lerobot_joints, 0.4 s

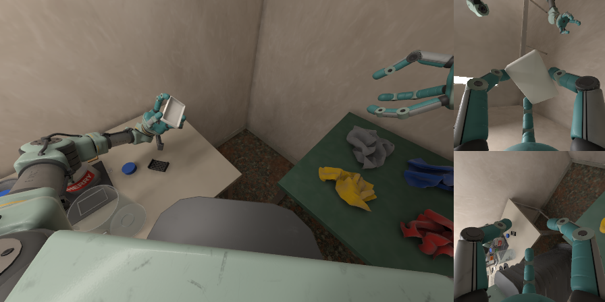R joints 5 106 8 117 -61 52 -39, 448 -320 1238, 54 59 -60, -44 -41 -80, 68, tips 0 -42 147, 37 21 147, -36 21 147. L joints 61 50 -93 73 -11 123 2, 459 223 1134, -16 -73 67, 11 -68 -72, 68, tips 0 44 147, 34 -24 148, -35 -24 148. Torso joints 419. Base. Camera 97 7 1445, 58 6 -81, 10 -100 0
{"right_j1.pos": 4.9, "right_j2.pos": 106.3, "right_j3.pos": 8.2, "right_j4.pos": 117.3, "right_j5.pos": -61.3, "right_j6.pos": 52.1, "right_j7.pos": -38.9, "right_grip.pos": 48, "right_thumb_x.pos": 0.0, "right_thumb_y.pos": -41.7, "right_thumb_z.pos": 146.7, "right_index_x.pos": 36.6, "right_index_y.pos": 21.0, "right_index_z.pos": 147.0, "right_middle_x.pos": -36.4, "right_middle_y.pos": 20.9, "right_middle_z.pos": 146.9, "left_j1.pos": 61.0, "left_j2.pos": 50.0, "left_j3.pos": -92.5, "left_j4.pos": 73.2, "left_j5.pos": -11.5, "left_j6.pos": 123.0, "left_j7.pos": 1.7, "left_grip.pos": 48, "left_thumb_x.pos": 0.0, "left_thumb_y.pos": 43.6, "left_thumb_z.pos": 146.8, "left_index_x.pos": 33.5, "left_index_y.pos": -23.7, "left_index_z.pos": 148.0, "left_middle_x.pos": -34.7, "left_middle_y.pos": -23.9, "left_middle_z.pos": 148.0, "t1.pos": 419.1, "forward.pos": 0.0, "left.pos": 0.0, "turn_left.pos": 0.0}

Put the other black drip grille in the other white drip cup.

{"right_j1.pos": 23.5, "right_j2.pos": 96.4, "right_j3.pos": -7.4, "right_j4.pos": 120.3, "right_j5.pos": -67.5, "right_j6.pos": 60.4, "right_j7.pos": -45.4, "right_grip.pos": 48, "right_thumb_x.pos": 0.0, "right_thumb_y.pos": -41.8, "right_thumb_z.pos": 146.7, "right_index_x.pos": 36.6, "right_index_y.pos": 21.1, "right_index_z.pos": 146.9, "right_middle_x.pos": -36.5, "right_middle_y.pos": 20.9, "right_middle_z.pos": 146.8, "left_j1.pos": 60.9, "left_j2.pos": 49.8, "left_j3.pos": -92.5, "left_j4.pos": 73.0, "left_j5.pos": -11.6, "left_j6.pos": 123.2, "left_j7.pos": 1.6, "left_grip.pos": 38, "left_thumb_x.pos": 0.0, "left_thumb_y.pos": 32.7, "left_thumb_z.pos": 144.9, "left_index_x.pos": 32.2, "left_index_y.pos": -17.9, "left_index_z.pos": 147.6, "left_middle_x.pos": -34.1, "left_middle_y.pos": -18.9, "left_middle_z.pos": 147.7, "t1.pos": 420.1, "forward.pos": 0.0, "left.pos": 0.0, "turn_left.pos": 0.0}
